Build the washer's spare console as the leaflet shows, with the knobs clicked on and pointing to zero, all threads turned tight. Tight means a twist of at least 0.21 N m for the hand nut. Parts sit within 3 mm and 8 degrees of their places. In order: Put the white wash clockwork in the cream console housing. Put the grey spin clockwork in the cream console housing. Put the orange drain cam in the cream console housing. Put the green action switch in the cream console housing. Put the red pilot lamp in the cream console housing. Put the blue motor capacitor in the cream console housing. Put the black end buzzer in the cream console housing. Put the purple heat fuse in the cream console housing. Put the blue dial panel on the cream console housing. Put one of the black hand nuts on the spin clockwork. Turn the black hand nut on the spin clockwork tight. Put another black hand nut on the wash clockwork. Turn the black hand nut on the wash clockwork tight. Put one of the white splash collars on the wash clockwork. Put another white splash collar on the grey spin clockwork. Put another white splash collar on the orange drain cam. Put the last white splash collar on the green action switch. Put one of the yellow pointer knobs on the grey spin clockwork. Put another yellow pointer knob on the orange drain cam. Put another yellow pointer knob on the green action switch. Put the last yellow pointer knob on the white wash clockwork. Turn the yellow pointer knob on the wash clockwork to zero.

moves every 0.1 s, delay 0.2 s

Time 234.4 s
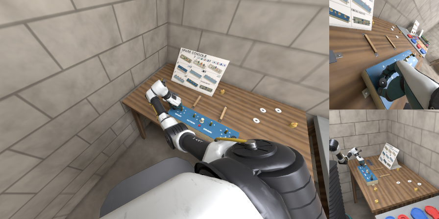C552 R518658378500600501600500492024t514526624i524565626m505565626r490542557l478541551e514615302 E475552

R499499498500446500500i500502500m500501500r500499502l500499501
R500498498500441500500t501500500m501501500r500499504l500499503
R500498498501440499500t501501500
R500498499501440499500l501499506
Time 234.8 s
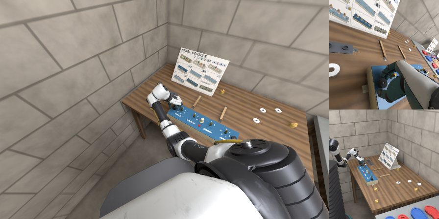C552 R518658379499600500592501538031t514523624i524569626m505569625r490541557l478541551e517623292 E475552

R500499499501440500500r500500502
R500498500501441500500
R499498499500443500500r500500502l500500502
R499498499500444501500r500500502
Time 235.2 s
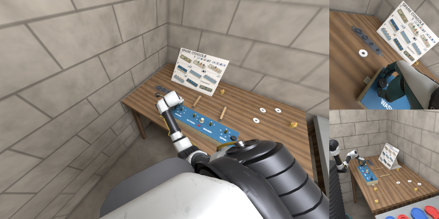C552 R518658379500600500530500595031t515524624i524570626m506569625r490540561l479539557e532630281 E475552

R499498499500445501500
R499498499500446501500r500500502
R499498500500446501500t500505500i500494500m500495500r500500502
R499498500499445501500
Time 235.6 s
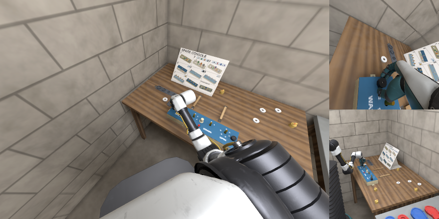C552 R518658379501600500451500587031t515524624i523570626m506569625r491540564l479539559e553628284 E475552

R499497500499447501500t500505500i500494500m500495500
R499497500499462501500t500502499i500498499m500499499
R499497499500482501500t500510497i499495498m500497498r499500499l500500499
R500498498500512500500t500517495i499492497m500494497r499500497l501500497
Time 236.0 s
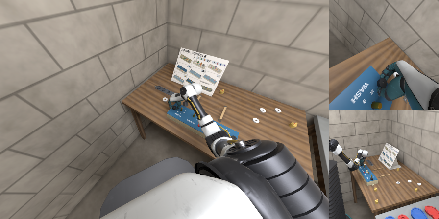C552 R518659379501600501404501529025t516526625i524566626m506565626r491540565l479539559e560620298 E475552

R500498498500538500500t500520494i499491497m500492497
R500498499500552501500r500500497l501501497
R499498499500555501500t503518495r500500497
R499498499500555500500i498491498l500500498
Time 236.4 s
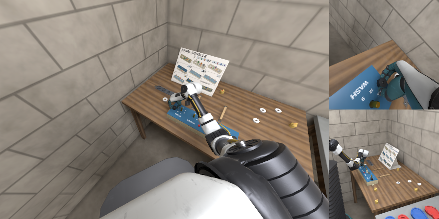C552 R518659378501600500408501538022t514528624i524565625m506564624r490540563l479539557e561621295 E475552

R499498499500555500500t504517495m499492497r500501497l500500498
R499498499500555500500
R499498499500556499500r500501497l500501498
R499498500500558499500
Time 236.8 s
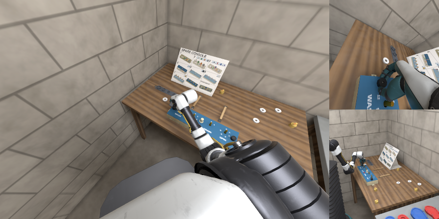C552 R518659379499600500461500592022t514528624i524565625m506564625r490540560l479540554e551629283 E475552

R499498500500560499500
R499498500500561499500i499490497r500501499l500501499
R498498500499561499500
R498498500499561499500
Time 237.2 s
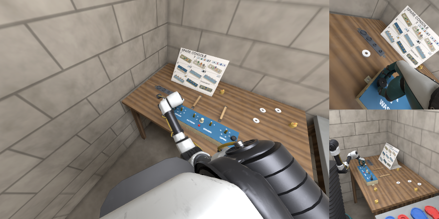C552 R518659379498600500542500591022t515528624i524565626m506564625r490541557l478541552e530630281 E475552

R499498500499562499500t504518495r500501499
R499497499500558499500
R499497499500537499500
R499497499499515500500
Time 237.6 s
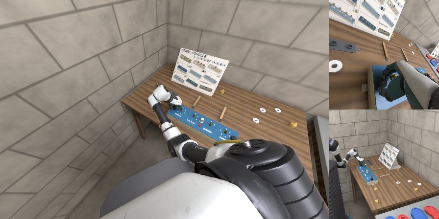C552 R518659379499600501597501526021t514528624i524565625m506564624r490542557l478541551e516621295 E475552

hold
hold
R499497500t503514497i498493498m500494498
R499497500499501499500t501505499i499498499m500498499
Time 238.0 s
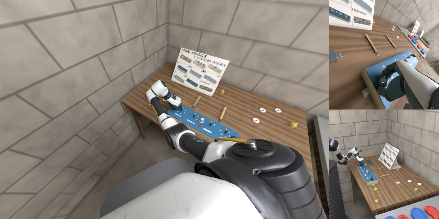C552 R518659378500600501600500493021t515528624i524565625m506564624r490543556l478541551e514615302 E475552

R499497500499499499500t500499500i500501500m500501500
R499497500500492500500t500497500i501503500m500503500
R499497499500472501500t500497500i500503500m500503500
R499498498500453501500
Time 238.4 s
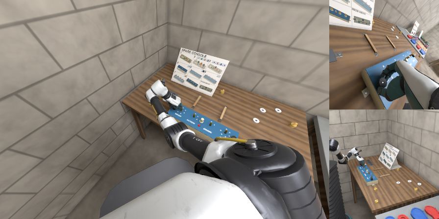C552 R518659379501600499600499493024t515527624i524566625m506565625r490543556l478541551e513614303 E475552

R500499498500443500500i500501500
R500498498501440500500
R500498498501440500500i500501500r500499502l500500501
R500499499501440500500m500501500
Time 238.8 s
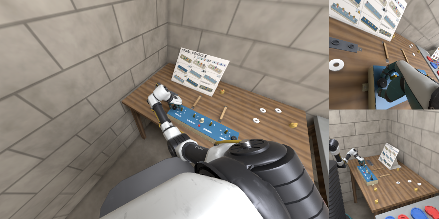C552 R518658379499600499592501539029t514524624i524569625m506568625r490543556l478541551e518624290 E475552

R500499500500441500500r500498506l501498505
R500499499500443500500r500499504l500499503
R499499499500443501500l501497504
R499499499500445501500r500500502l501499503
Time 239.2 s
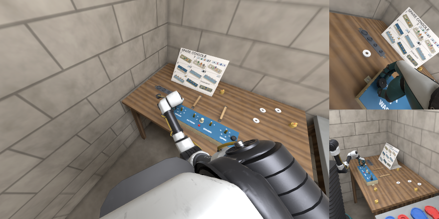C552 R518658379501600499520501598030t514524624i524570625m506569625r490541559l478541553e534630281 E475552

R499498499500446501500
R499499499499446501500m501501500r500500502
R500499499499445501500t500505500i500495500m501496500r500500503l500500502
R500499500498446501500
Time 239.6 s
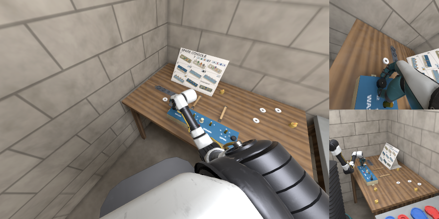C552 R518658379501600500451501587031t514524624i524570625m506569625r490541563l479539558e554627285 E475552

R500498500499452502500t500505500i500495500m500496500
R499497500499472502500t500499500i500494500m500495500
R499498499499497501500i500499499
R499499498499526500500i499500499m500495500
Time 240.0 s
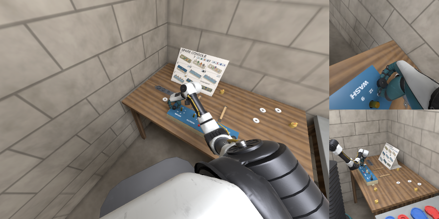C552 R517659379501600501402501521025t515525625i524566626m507566625r490541566l479539560e559619300 E475552

R501499498499547500500t501510498i499496499m500499499l500500499
R500499497500554500500t502518496i499492499m499496498r500500497l500500498
R500499498500555500500t503523494i499489498m499492496l501500497
R499499498500556500500t504521494i498489497r500500497
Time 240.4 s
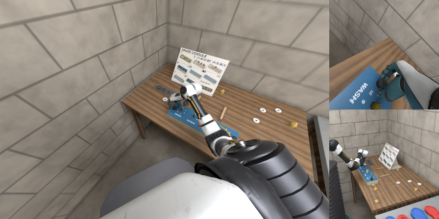C552 R518659379500600499411501546025t514524625i524564625m507564626r490541566l479539560e561621294 E475552

R498499499500554499500m500490496r500500497l501501497
R498499499500555499500i498488496
R498498499500558499500t506520494r500500497l500500498
R498499499500559499500r500500497l500500498
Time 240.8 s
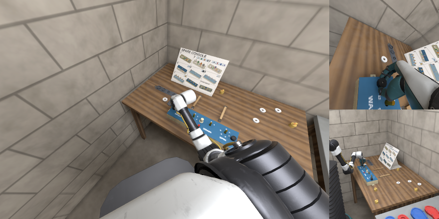C552 R518659379499600499469501595021t513527624i524564626m506564625r490541562l479539556e548629282 E475552

R498499499500561499500
R498498499500561499500r499501497l500501498
R498498500499562499500
R498498500499562499500
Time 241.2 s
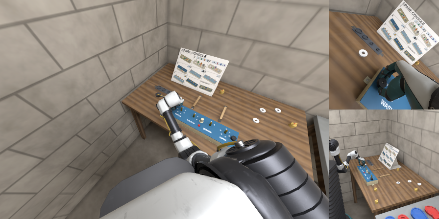C552 R518659379499600500550501587021t513527624i525563626m507564625r491541559l479539553e527629282 E475552

R497498500500562499500t507520494r500501499l500501499
R498497500500549499500t504510498i498494498m500495498
R498496500499528499500t500499500i500499500m500499500r500500501l500500501
R499496500499508500500t500497500i500502500m500502500r500499501l500499501
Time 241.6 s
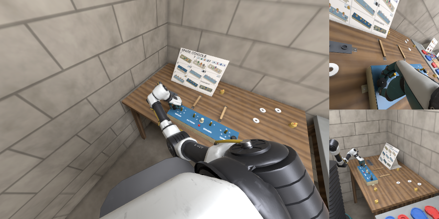C552 R518659379499600500596501528021t513527624i525563626m507564625r490541557l479540552e515619297 E475552

R499497500500498500500t500496500i500504500m500503500
R499497499500483500500t500496500i500504500m500504500
R498498499500462500500t500498500i500503500
R499499498500446500500m500501499
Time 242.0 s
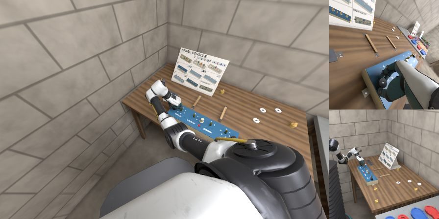C552 R518658378500600500600500494026t513525624i525565626m507567626r490541558l478540552e513615302 E475552

R501499497500441500500t501500500i499502500r500500503l501500502
R501498498500441500500r500499504
R500498499500440500500t501501500r500499504
R500498500501440500500t501501500r500500504l500500502
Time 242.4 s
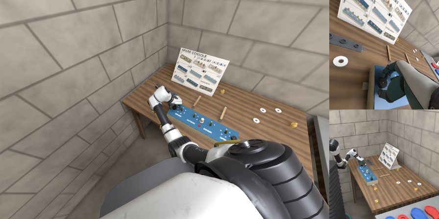C552 R518658379500600499581501558032t513523624i525569626m507570625r490541558l478540553e520625288 E475552

R500499499501441501500t501501500r500501503
R499499499500442501500r500500502l500500502
R499498499500443501500r500500502l500500502
R499498499500445501500
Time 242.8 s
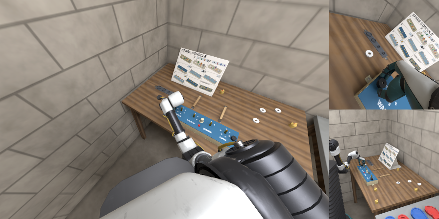C552 R518658379501600500510500599031t514523624i524570626m507570625r490540563l478540556e536631280 E475552

R499498499499445501500l500500502
R499498500499445501500t501505500i500493499m500496500r500500501l501499502
R500498500499445501500
R500499500499447501500t500505500i500494500m500496500
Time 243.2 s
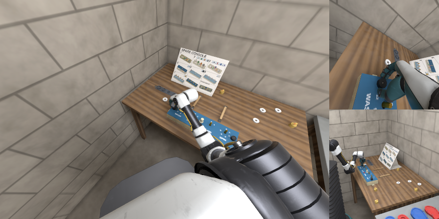C552 R517658379501600500435501576031t514523624i524570626m507570625r490540565l478540558e556626287 E475552

R499498500499462502500t499499500i499500500m500496500
R499498500499483502500m500495500
R500499499499512501500m500495500
R500499499500538500500t500509498i500496499m500499499
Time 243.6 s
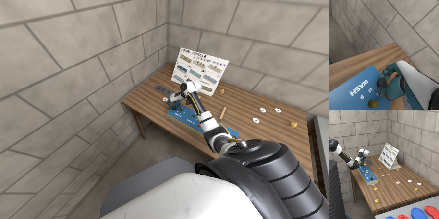C552 R517659379501600500401501516025t516525625i524565626m507565625r490540566l479539559e558618301 E475552

R500499497500551500500t502516497i500493499m499497498r500500497l500500498
R500499497500555500500t503521495i499491498m499493497
R499498498500556500500t505520494i498490497m499491496r500500497l501500497
R498499499500556500500t505519494i498488496m500490496r500500497
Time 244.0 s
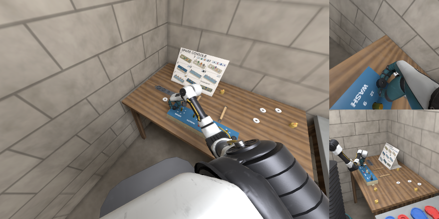C552 R518659379500600500411501545024t514525624i524564625m507564625r490540566l479539559e560622292 E475552

R498499499500555499500r500500497l501501498
R498498499500556499500t506520495r500500497l500500498
R498498499500558499500i498489497r500500497l500500498
R498498499500560499500
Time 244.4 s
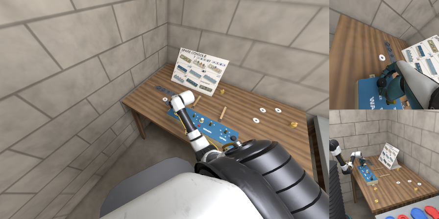C552 R518659379499600499479501598021t513527624i524564625m506564625r490540562l479539556e545630281 E475552

R497499500500561499500t506520494r500501497l500501498
R497499500500562499500
R497498500500561499500
R497498501499562499500t507520494r499501499l500501499
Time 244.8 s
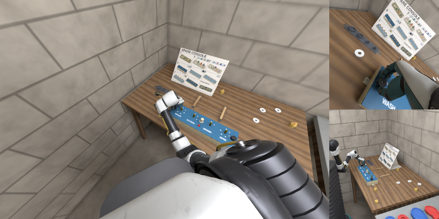C552 R518659379499600500560501580021t514527625i524564625m506563625r490540559l479540553e525628284 E475552

R498498501499558499500
R498498500500538499500
R499497500500515499500i498488496r500501499l500501499
hold
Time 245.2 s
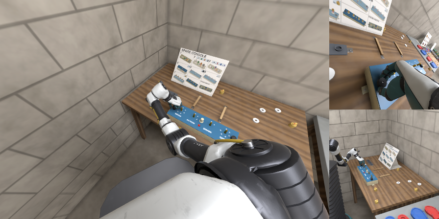C552 R518659379500600500599500517021t514528624i524564626m506564625r490541557l478541552e514617300 E475552

R499498501
hold
hold
R499497501500502501500t504510497i499494498m500495498
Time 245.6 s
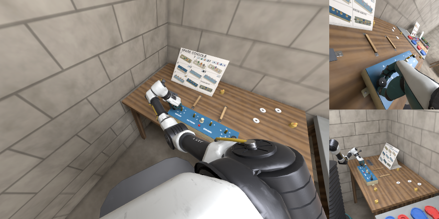C552 R518659378501600500600499494021t515528625i524564625m506564625r490542556l478542551e513615303 E475552

R499496501t499500500i500499500m500499500
R499496501500499500500t500498500i500502500m500502500
R498496501500492500500t500496500i500504500m500504500
R498497500500473500500t501496500i500505500m500504500
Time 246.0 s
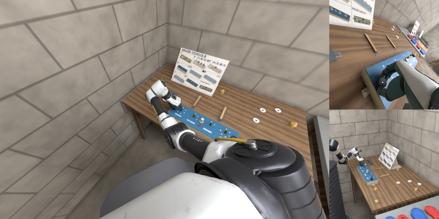C552 R518659378500600499600500493023t514526624i525565625m506564625r490542556l478542551e514615303 E475552

R499498498500453500500
R500499497500443500500t500499500m500501499
R500498498500440500500r500500501
R500498499501439500500r500499502l500499501
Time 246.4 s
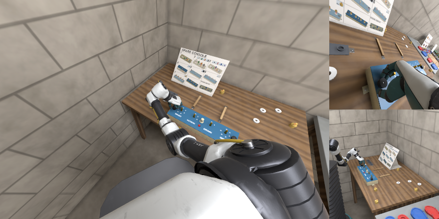C552 R518658379500600499596501529032t515522625i525570626m506569626r490542556l478542551e516621295 E475552

R500498499501440501500t500501500i499500500r500499504l501497503
R500499499500441501500m500500501r500497504l501498506
R500499500500443500500r500499506l500499504
R499499499500444501500t500501500l500500502
